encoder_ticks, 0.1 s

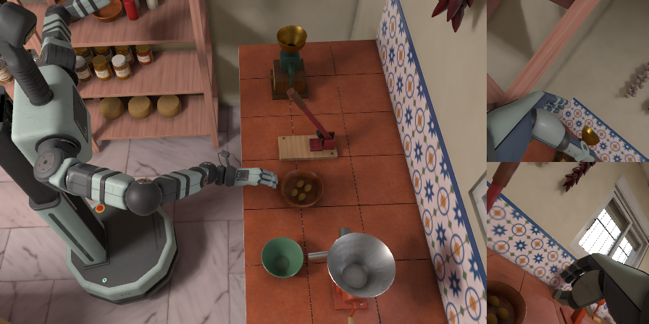R joints 110 40 37 100 2 70 -34, 664 -288 171, 74 -14 -66, 58 -38 73, 22, tips 12 22 105, 18 56 105, 3 57 105, -10 57 102. L joints 144 105 50 99 12 -17 -11, 525 455 371, 59 -80 4, -80 -59 -8, 81, tips 13 10 103, 18 -89 104, 3 -89 105, -11 -90 102. Torso joints 777. Camera 465 -966 1413, 9 52 -85, 98 -22 -3
3296,2498,2465,3183,2069,2850,1660,22,12,22,105,18,56,105,3,57,105,-10,57,102,3683,3238,2613,3180,2187,1860,1922,81,13,10,103,18,-89,104,3,-89,105,-11,-90,102,777

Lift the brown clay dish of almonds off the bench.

3212,2482,2600,3110,2209,2763,1642,22,12,22,105,18,56,106,3,56,106,-10,57,102,3683,3238,2613,3179,2187,1859,1922,81,13,10,103,18,-89,104,3,-89,105,-11,-90,102,777
